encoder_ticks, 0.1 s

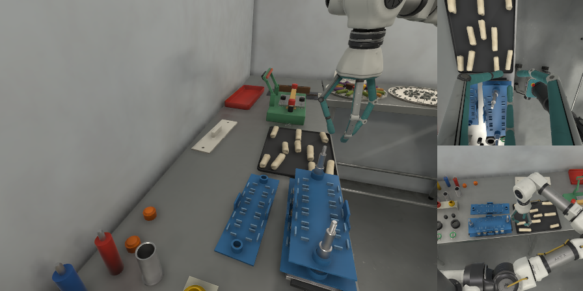R joints 130 73 -113 118 -78 98 67, 404 -312 147, -5 -5 -100, -91 40 3, 37, tips 0 -25 199, 21 12 199, -21 12 199. Torso joints 259. Base. Camera 488 263 414, 35 -78 -52, -92 -40 -2
3522,2874,762,3386,1158,3159,2813,37,0,-25,199,21,12,199,-21,12,199,259,0,0,2048

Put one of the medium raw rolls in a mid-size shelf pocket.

3482,2910,750,3361,1145,3142,2628,38,0,-26,199,22,13,199,-22,12,199,259,0,0,2048
